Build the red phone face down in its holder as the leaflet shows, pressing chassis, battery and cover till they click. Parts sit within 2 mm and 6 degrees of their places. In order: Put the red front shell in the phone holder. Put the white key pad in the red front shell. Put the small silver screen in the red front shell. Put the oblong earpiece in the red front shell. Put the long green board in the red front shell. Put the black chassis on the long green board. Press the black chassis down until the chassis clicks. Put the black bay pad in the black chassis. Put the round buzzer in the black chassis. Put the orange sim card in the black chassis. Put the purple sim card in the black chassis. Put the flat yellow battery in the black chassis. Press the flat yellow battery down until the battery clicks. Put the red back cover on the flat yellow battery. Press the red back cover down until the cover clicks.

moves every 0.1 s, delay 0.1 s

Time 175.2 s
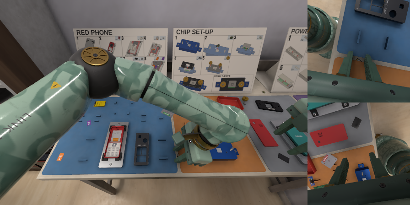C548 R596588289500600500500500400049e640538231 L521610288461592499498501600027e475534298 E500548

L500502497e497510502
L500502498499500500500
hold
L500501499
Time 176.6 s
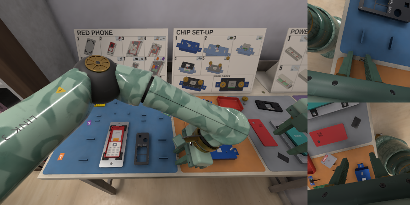C548 R596588289500600500500500400049e640538231 L521612287461592498498501600027e475538299 E500548

L498512500
hold
L498511500
L498511499
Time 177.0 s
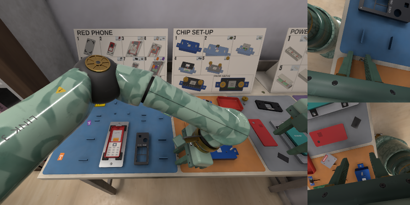C548 R596588289500600500500500400049e640538232 L521612287461592499498501600027e475538299 E500548

L497511499
L496511499
L495511498
L494512498
L493512498
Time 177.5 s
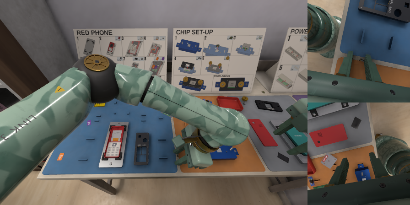C548 R596588289500600500500500400049e640538231 L521612287462592499498500600027e474538299 E500548

L492512497
hold
L491512497
hold
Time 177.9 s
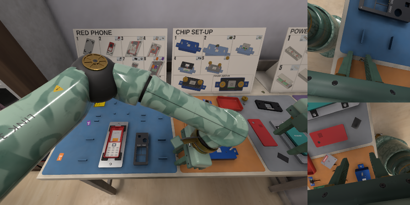C548 R596588289500600500500500400049e640538231 L521612287463593500499500600028e473538299 E500548

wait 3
L491513497
L490513497
L490513496
hold
hold
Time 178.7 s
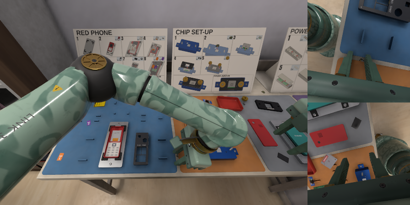C548 R596588289500600500500500400049e639538231 L520612286463593500499499600028e473538299 E500548

hold
L489514496
hold
hold
hold
L489513496
hold
hold
L489514496
hold
hold
hold
L489513496
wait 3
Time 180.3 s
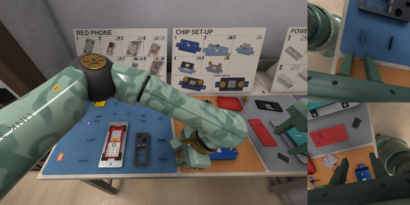C548 R596588289500600500500500400049e639538231 L520612286464593501499499600028e472538299 E500548

hold
L489514497
hold
L490514497
hold
hold
hold
L490513497
hold
hold
L489514497
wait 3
L489513497
hold
hold
L489514497
hold
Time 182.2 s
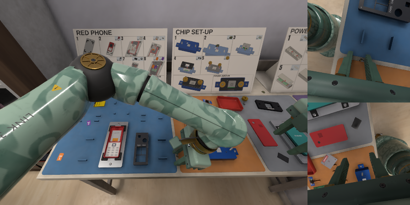C548 R596588289500600500500500400049e639538231 L520612287464593500499499600028e472538299 E500548

hold
hold
hold
hold
hold
L488514497
hold
L488513497
hold
L488514497
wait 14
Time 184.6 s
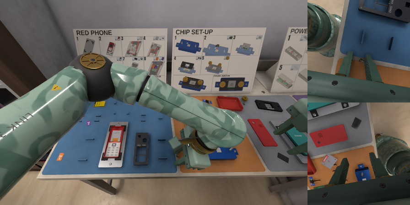C548 R596588289500600500500500400049e639538231 L520612286464593501499499600028e472538299 E500548

hold
hold
hold
hold
L498500501500500500500
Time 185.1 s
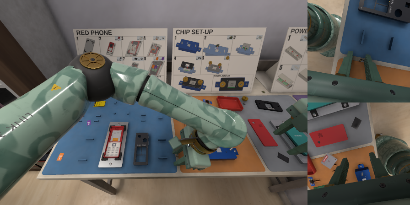C548 R596588289500600500500500400049e639538231 L520612286464593501499499600027e472538299 E500548

hold
hold
hold
hold
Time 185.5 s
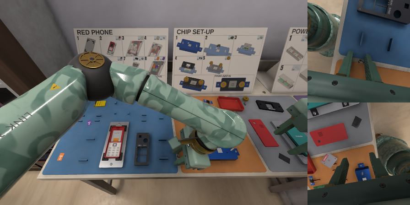C548 R596588289500600500500500400049e640538231 L520612286464593501500499600027e472537299 E500548

L500500499
hold
hold
hold
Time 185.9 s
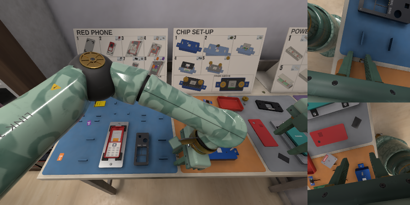C548 R596588289500600500500500400049e640538231 L520611286464593501499499600027e473537299 E500548

hold
hold
hold
hold
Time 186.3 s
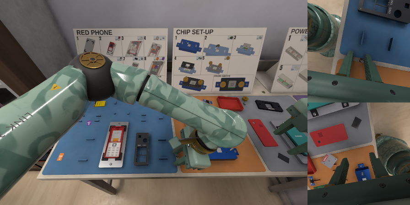C548 R596588289500600500500500400049e640538231 L520612286464593501499499600027e473537299 E500548

hold
hold
hold
hold
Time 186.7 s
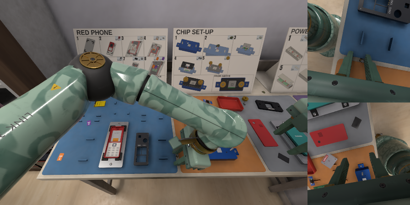C548 R596588289500600500500500400049e640538231 L520612286464593501499499600027e473537299 E500548

hold
hold
hold
hold
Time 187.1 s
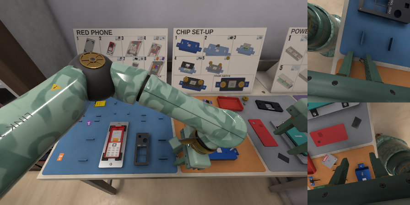C548 R596588289500600500500500400049e640538231 L520612286464593501499499600027e473537299 E500548

hold
hold
hold
hold
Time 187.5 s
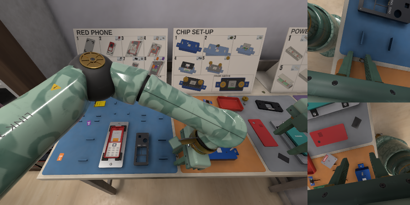C548 R596588289500600500500500400049e640538231 L520612286464593501499499600027e473537299 E500548

hold
hold
hold
hold
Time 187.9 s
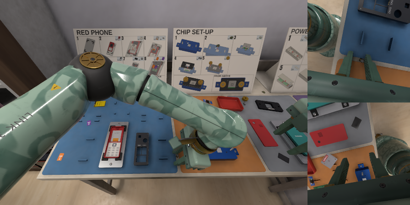C548 R596588289500600500500500400049e640538231 L520612286464593501499499600027e473537299 E500548

hold
hold
hold
hold
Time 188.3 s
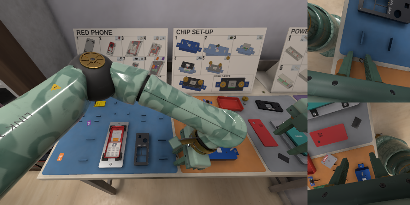C548 R596588289500600500500500400049e640538231 L520612286464593501499499600027e473537299 E500548

hold
hold
hold
hold
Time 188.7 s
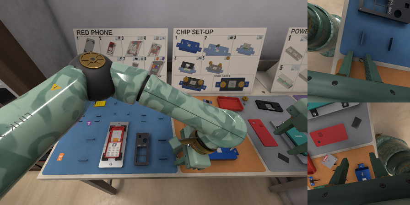C548 R596588289500600500500500400049e640538231 L520612286464593501499499600027e473537299 E500548

hold
hold
hold
hold
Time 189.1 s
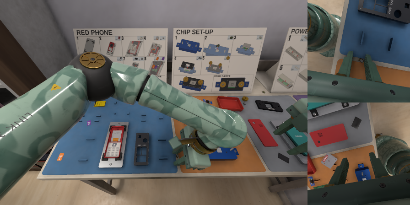C548 R596588289500600500500500400049e640538231 L520611286464593501499499600027e473537299 E500548

hold
hold
hold
hold
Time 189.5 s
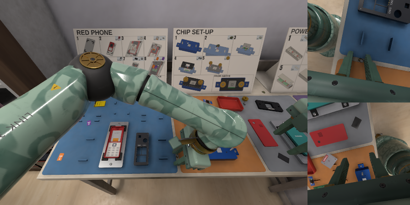C548 R596588289500600500500500400049e640538231 L520612286464593501499499600027e473537299 E500548

hold
hold
hold
hold
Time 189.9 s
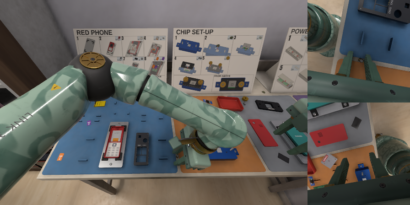C548 R596588289500600500500500400049e640538231 L520612286464593501499499600027e473537299 E500548

hold
hold
hold
hold
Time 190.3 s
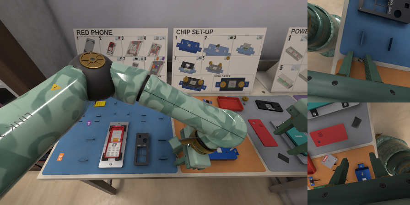C548 R596588289500600500500500400049e640538231 L520611286464593501499499600027e473537299 E500548

hold
hold
hold
hold
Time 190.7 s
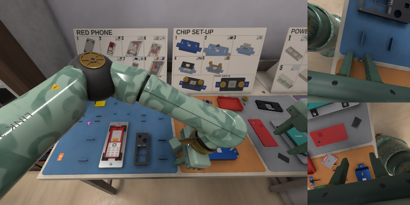C548 R596588289500600500500500400049e640538231 L520612286464593501499499600027e473537299 E500548

hold
hold
hold
hold
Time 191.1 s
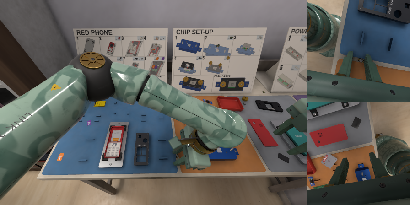C548 R596588289500600500500500400049e640538231 L520612286464593501499499600027e473537299 E500548

hold
hold
hold
hold
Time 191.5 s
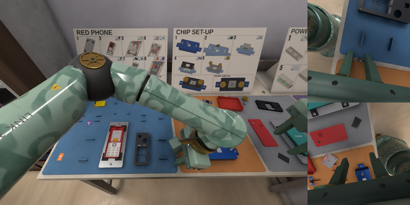C548 R596588289500600500500500400049e640538231 L520612286464593501499499600027e473537299 E500548

hold
L500502500
L500503500
L499504499
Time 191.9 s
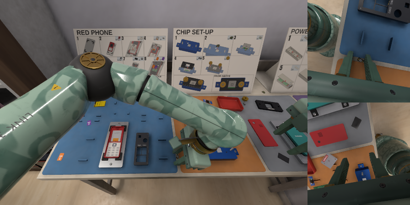C548 R596588289500600500500500400049e640538231 L520612287464593501499499600027e473537299 E500548

L499506500
hold
L500500500500500500500
hold
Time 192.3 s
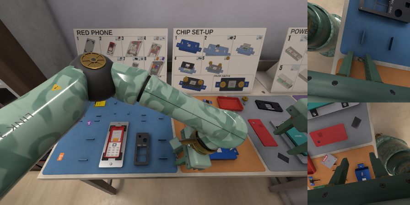C548 R596588289500600500500500400049e640538231 L521612286464593501499498600027e473537299 E500548

hold
hold
hold
hold
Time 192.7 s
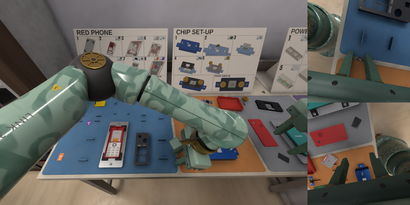C548 R596588289500600500500500400049e640538231 L521612286464593501500498600027e473537299 E500548

hold
hold
hold
hold
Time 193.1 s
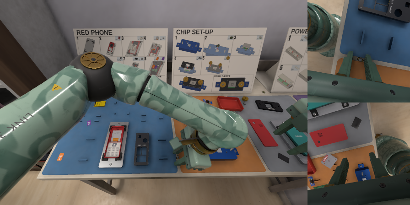C548 R596588289500600500500500400049e640538231 L521612286464593501500499600027e473537299 E500548

hold
hold
hold
hold
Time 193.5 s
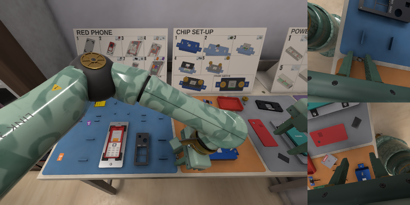C548 R596588289500600500500500400049e640538231 L521612286464593501500499600027e473537299 E500548

hold
hold
hold
hold
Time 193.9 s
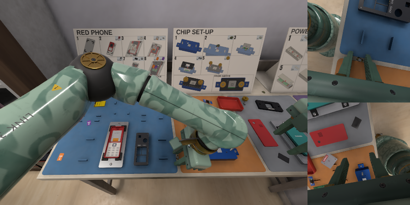C548 R596588289500600500500500400049e640538231 L521612286464593501500499600027e473537299 E500548

hold
hold
hold
hold
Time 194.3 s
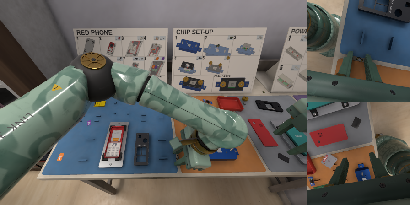C548 R596588289500600500500500400049e640538231 L521612286464593501500499600027e473537299 E500548

hold
hold
hold
hold
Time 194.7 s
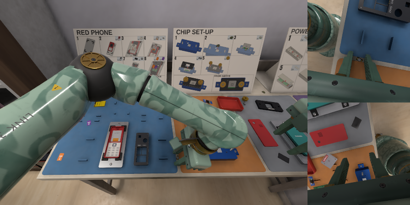C548 R596588289500600500500500400049e640538231 L521612286464593501500499600027e473537299 E500548

hold
hold
hold
hold
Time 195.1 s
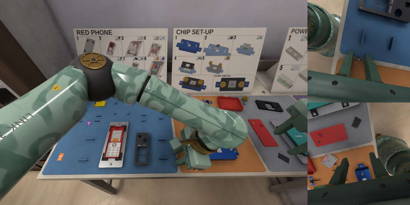C548 R596588289500600500500500400049e640538231 L521612286464593501500499600027e473537299 E500548

hold
hold
hold
hold
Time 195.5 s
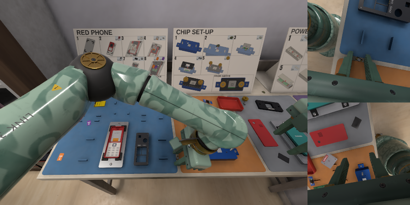C548 R596588289500600500500500400049e640538231 L521612286464593501500499600027e473537299 E500548

hold
hold
hold
hold
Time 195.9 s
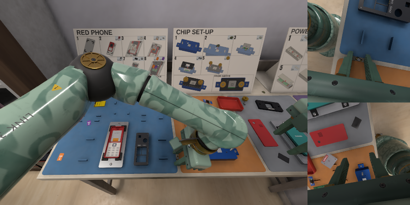C548 R596588289500600500500500400049e640538231 L521612286464593501500499600027e473537299 E500548

hold
hold
L500497500499500502500
L500495499498499503503
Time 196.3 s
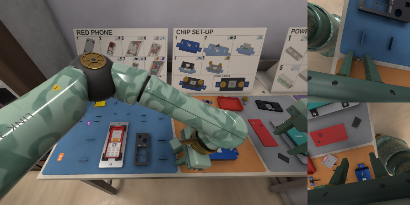C548 R596588289500600500500500400049e640538231 L521612286464593501499499600027e473537299 E500548

L500495497
L499496496500500501500
L499497497
hold
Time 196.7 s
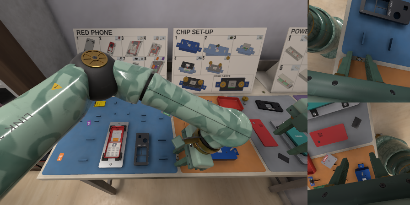C548 R596588289500600500500500400049e640538231 L521610285461592499499500600030e474536298 E500548

hold
hold
hold
hold
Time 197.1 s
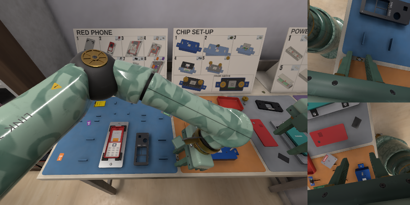C548 R596588289500600500500500400049e640538231 L521610285461592499499500600030e474536298 E500548

hold
hold
hold
hold
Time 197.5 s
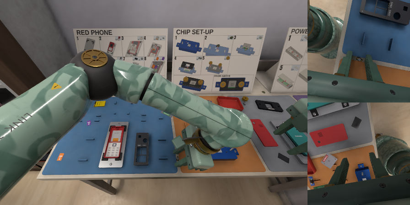C548 R596588289500600500500500400049e640538231 L521610285461592499499500600030e474536298 E500548

hold
hold
hold
hold
hold
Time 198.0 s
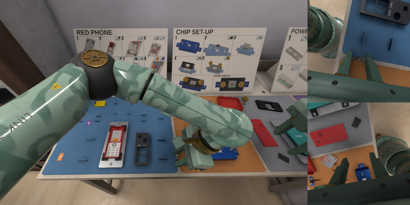C548 R596588289500600500500500400049e640538231 L521610285461592499499500600030e474536298 E500548

hold
hold
hold
hold
hold
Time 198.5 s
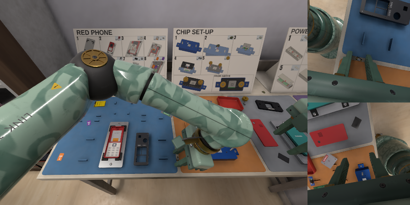C548 R596588289500600500500500400049e640538231 L521610285461592499499500600030e474536298 E500548

hold
hold
hold
hold
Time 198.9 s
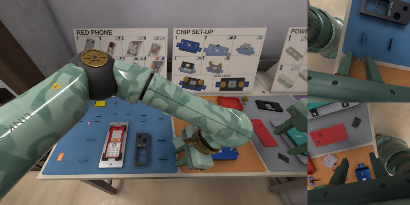C548 R596588289500600500500500400049e640538231 L521610285461592499499500600030e474536298 E500548

hold
hold
hold
hold
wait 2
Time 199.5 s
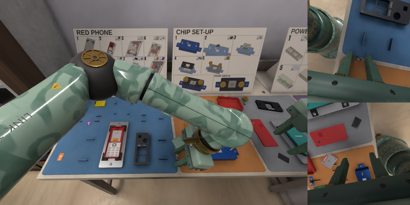C548 R596588289500600500500500400049e640538231 L521610285461592499499500600030e474536298 E500548

hold
hold
hold
hold
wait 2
